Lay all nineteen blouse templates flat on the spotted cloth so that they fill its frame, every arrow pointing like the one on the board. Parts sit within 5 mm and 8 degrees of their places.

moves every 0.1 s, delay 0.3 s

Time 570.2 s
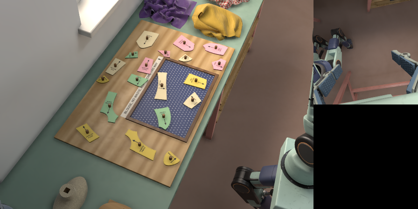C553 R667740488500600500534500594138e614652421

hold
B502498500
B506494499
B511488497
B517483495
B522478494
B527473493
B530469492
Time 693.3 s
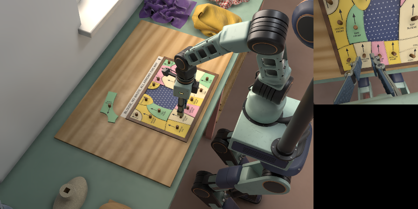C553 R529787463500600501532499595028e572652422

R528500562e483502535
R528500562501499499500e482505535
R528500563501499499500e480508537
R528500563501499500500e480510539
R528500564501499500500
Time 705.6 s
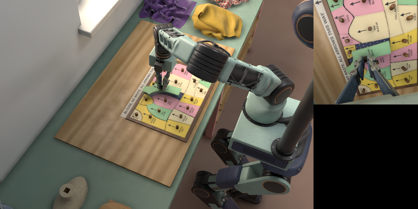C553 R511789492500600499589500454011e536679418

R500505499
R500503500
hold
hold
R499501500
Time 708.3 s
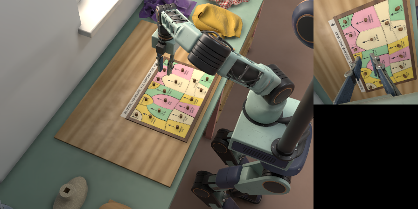C553 R512769505501600500588500452028e538673425

R500488512
hold
R500500500
R500500500
hold
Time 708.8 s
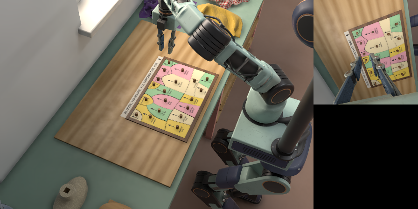C553 R512757515501600500588499452028e538671433

hold
hold
hold
hold
hold
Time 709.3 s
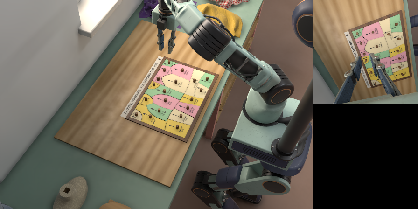C553 R512757515501600500588499452028e538671433

hold
hold
hold
hold
hold
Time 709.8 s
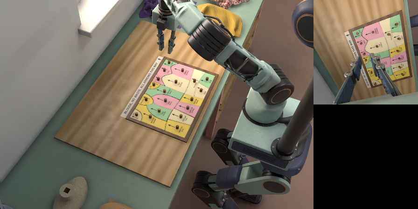C553 R512757515501600500588499452028e538671433

done
